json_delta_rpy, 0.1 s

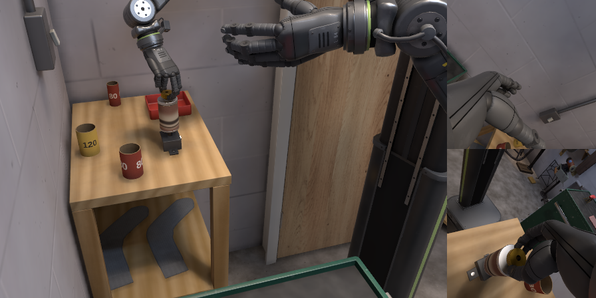R 415 -395 1020, 4 -14 -99, -24 96 -15, 25, tips 13 20 104, 21 58 105, 5 58 105, -8 35 48, -18 35 43. L 478 57 1325, 17 -98 2, -95 -16 28, 81, tips 13 10 103, 18 -89 104, 3 -89 105, -11 -90 102, -24 -88 86. Base. Camera 811 509 1474, -45 -71 -54, -85 53 0

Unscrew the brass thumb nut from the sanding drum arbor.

{"right": {"position": {"x": 0.0, "y": -0.3, "z": 0.0}, "rotation": {"roll": 0.1, "pitch": 0.2, "yaw": 8.1}, "grip": 0.13}, "left": {"position": {"x": 0.4, "y": -0.3, "z": -0.1}}}
